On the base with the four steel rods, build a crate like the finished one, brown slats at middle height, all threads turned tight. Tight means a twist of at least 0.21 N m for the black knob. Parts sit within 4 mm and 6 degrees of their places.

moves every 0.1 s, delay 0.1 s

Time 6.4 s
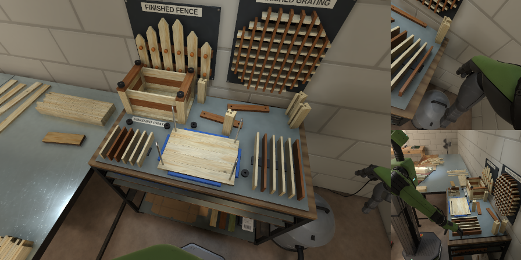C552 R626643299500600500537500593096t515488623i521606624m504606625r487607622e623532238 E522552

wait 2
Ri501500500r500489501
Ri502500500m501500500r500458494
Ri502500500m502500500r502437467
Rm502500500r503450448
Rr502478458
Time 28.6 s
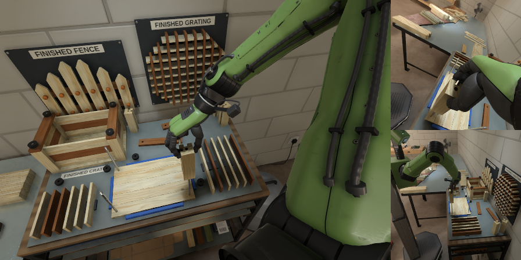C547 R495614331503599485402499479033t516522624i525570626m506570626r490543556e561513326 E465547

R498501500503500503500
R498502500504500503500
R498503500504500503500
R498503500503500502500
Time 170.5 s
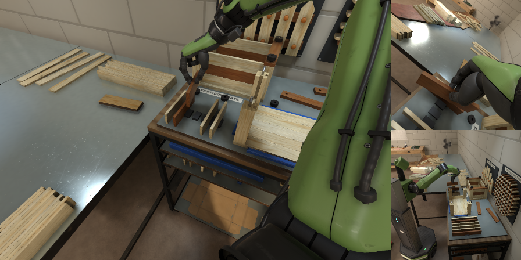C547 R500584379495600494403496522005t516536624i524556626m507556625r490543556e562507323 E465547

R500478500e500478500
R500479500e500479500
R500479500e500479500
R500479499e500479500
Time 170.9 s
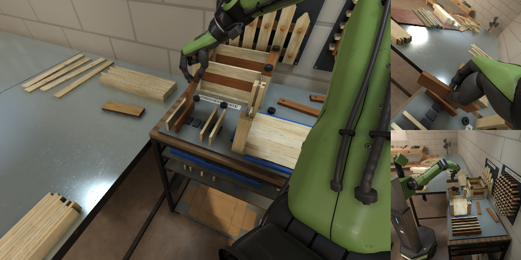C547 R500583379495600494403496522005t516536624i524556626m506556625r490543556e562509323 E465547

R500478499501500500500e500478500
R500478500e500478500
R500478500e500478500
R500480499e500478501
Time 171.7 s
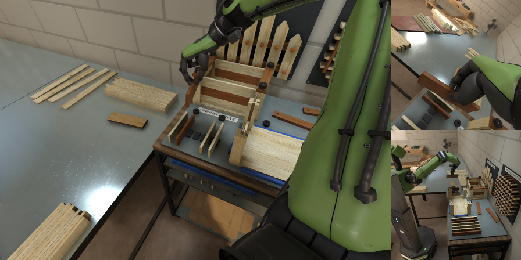C547 R500585379495600495402496522005t516536624i524556626m506556625r490543556e562509323 E465547

hold
hold
hold
B500500496
B500500483
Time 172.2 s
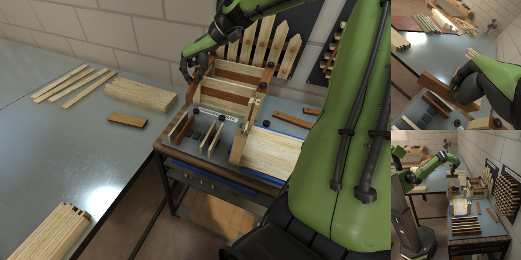C547 R500585379495600495403496522005t516536624i524556626m506556625r490543556e562509323 E465547

B500500465
R502499500 B500500448
B500500438
B500500435
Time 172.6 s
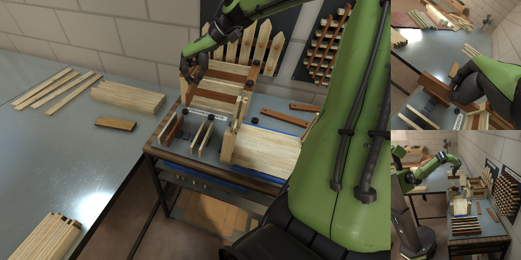C547 R501585379495600495403496522005t516536624i524556626m506556625r490543556e565509322 E465547

B500500438
R499500499 B500500446
B500500461
B500500479
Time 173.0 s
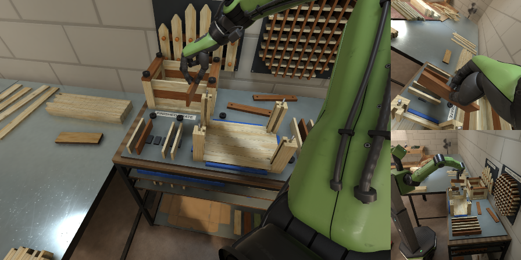C547 R501585379494600495403496522005t516536624i524556626m506556625r490543556e563509323 E465547

hold
R497500499
R498499499
hold
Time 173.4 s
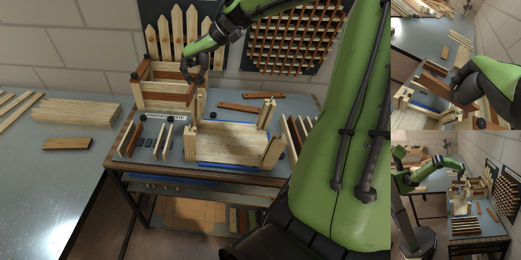C547 R500585379495600495403496522005t516536624i524556626m506556625r490543556e562509323 E465547

R501499500
hold
hold
R499501497501497500500
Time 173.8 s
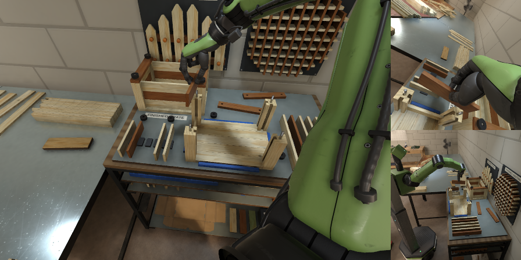C547 R500585379495600495403496522005t516536624i524556626m506556625r490543556e562509323 E465547

R500504494502494499500
R500511493503492499500
R500519492504492499500
R499526494503495499500
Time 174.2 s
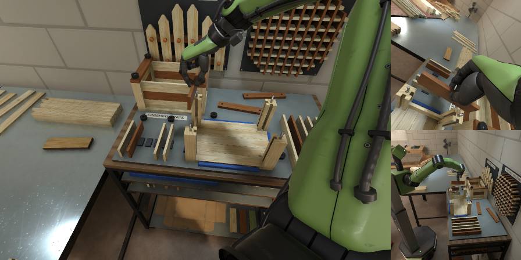C547 R500588377496600498401496513005t516536624i524556626m506556625r490543556e562510324 E465547

R500528497503499498500
R500523499e498507506
R500515500501501499500
R499510500501501499500
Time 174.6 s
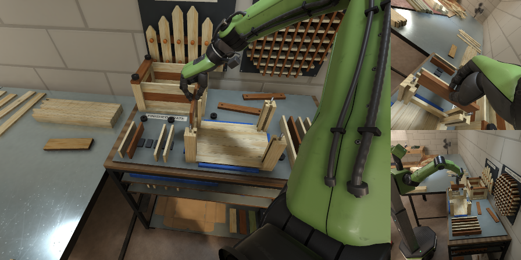C547 R501599376498600501401498511005t516536624i524556626m506556625r490543556e562514326 E465547

R499506500
R500504499
hold
hold
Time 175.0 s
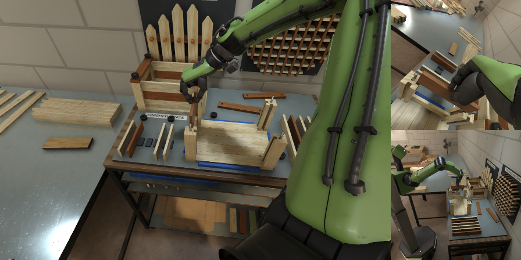C547 R501601376499600502401499511005t516536624i524556626m506556625r490543556e562514327 E465547

hold
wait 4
R499501500501500500500t501512497m499495498
R499502500
R499504500502500499500
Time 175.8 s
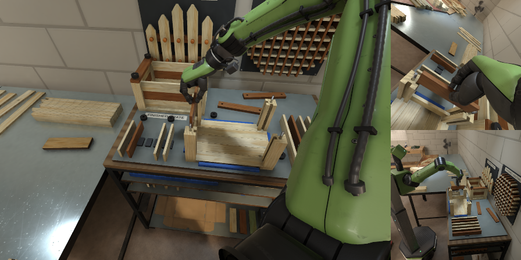C547 R500602376499600503401499511005t516536625i524556626m506556625r490543556e561514327 E465547

R499505500
R500503500
R501501499499500500500
R500500498
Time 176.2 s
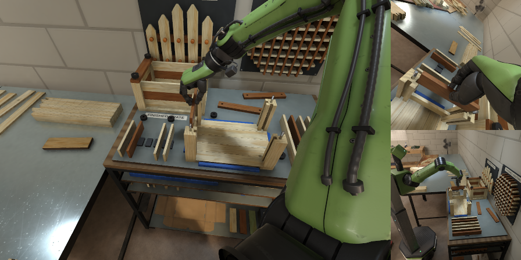C547 R500603376500600504401499511005t515536625i524556626m506556625r490543556e561514327 E465547

R499500497500500500500
R499501498
R501502500500500500500
R501503499500500500500
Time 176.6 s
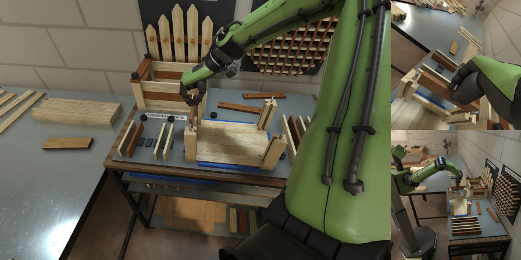C547 R500604375499600504401499511005t515536625i524556626m506556625r490543556e561514327 E465547

R499504499502500500500
hold
R500501500
hold
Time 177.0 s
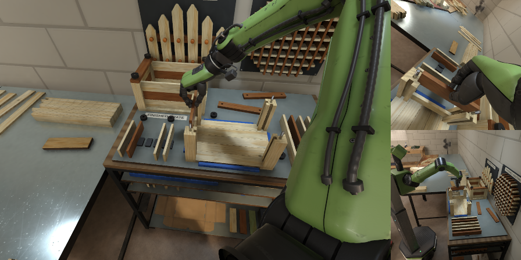C547 R500605375499600505401499511005t515536625i524556626m506556625r490543556e562515327 E465547

hold
R500500500
hold
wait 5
R500502500
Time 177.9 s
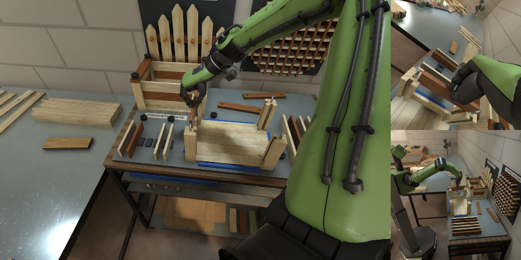C547 R500605376499600505401499511005t515536625i524556626m506556625r490543556e562515327 E465547

R500508500e500508500
R500516499e500517500
R500523500e499521501
R499527500e499523501
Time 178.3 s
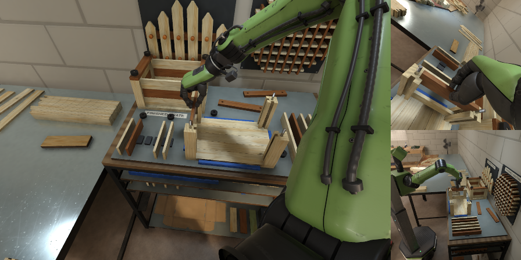C547 R501606375500600505401499511005t515536625i524556626m506556625r490543556e562515328 E465547

R499525500e499523501
R499522500e499522500
R499523500e499522500
R499521500e500522500
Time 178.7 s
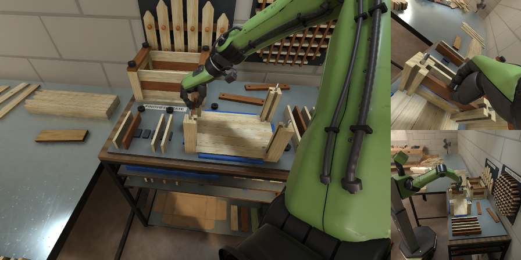C547 R501606375500600506401499511005t515536625i524556626m506556625r490543556e561515328 E465547

R499516500e500519499
Re500511499
Rt501512495i498493497m500495497
hold
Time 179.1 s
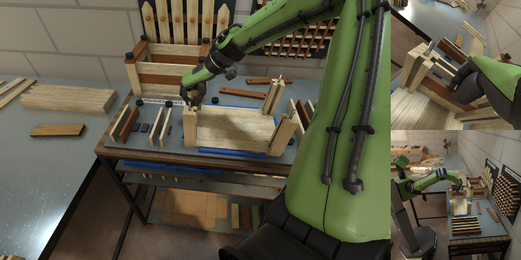C547 R500605376499600505401499511005t515536625i524556626m506556625r490543556e561515327 E465547

hold
hold
Rt501510497i499495498m500497498
Rt500504499i500498499m500499499
Rt500499500i500501500m500501500
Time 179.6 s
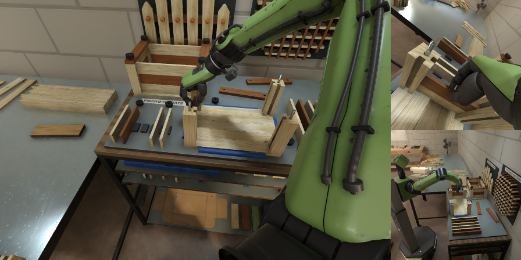C547 R500605376499600505401499511006t515535624i524556625m506556624r490543556e562515327 E465547

Rt500498500i500502500m500502500
Rt500497500i500503500m500503500
Rt500496500i500504500m500504500
Rt500495500i500507500m500506501r500498504
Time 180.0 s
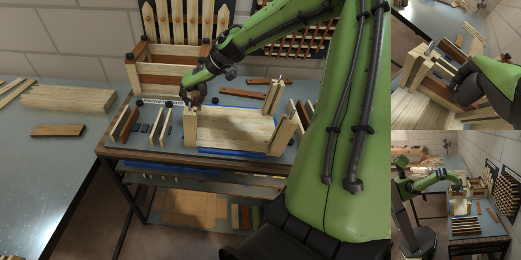C547 R500605376499600505401499511012t515532624i524559625m506560624r490543556e562515327 E465547

Ri500506500m500505501r500499505
Rm500504501r500499506
Rr500499506
Ri500501500
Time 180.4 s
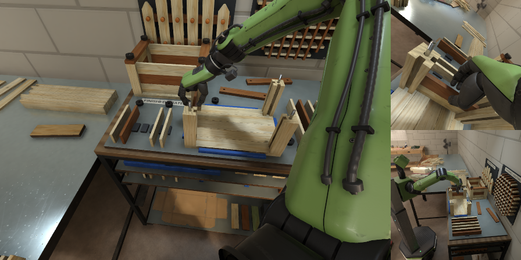C547 R500605376499600505401499511021t515529624i524565625m506565625r490541562e562515327 E465547

R500497500499500500500r500499503
R500493500499499500500r500499502
R500490500499499501500
R500489500499499501500t500503500i500497500m500497500
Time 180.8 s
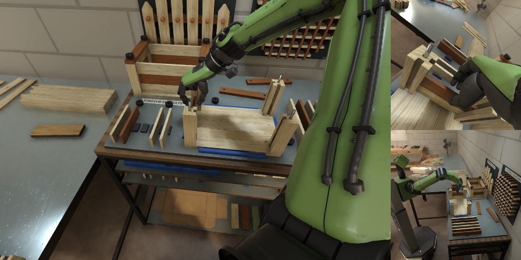C547 R500602375499600504401498510022t515528624i524566625m506565625r490540566e562514327 E465547

R500484501498499501500i500499500m500498500
R500478501498499501500t501507499i499497500m500497499r500501498
R501479501497500502500t500499500i499500500m500499500r500501500
R503484500496502502500t500503499i500498499m500497499
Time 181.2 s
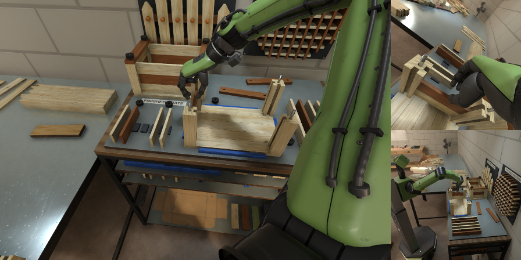C547 R500595376497600501400497509015t515533624i523563625m506562625r490541565e563512325 E465547

R504494501495503502500t500499500i500498500m500499500r500500501
R504503501496504502500t500502500i500499500
R502505501t500506499i500498500m500498499r500500498
R501503500t501510497i499496498m500496498r500500497
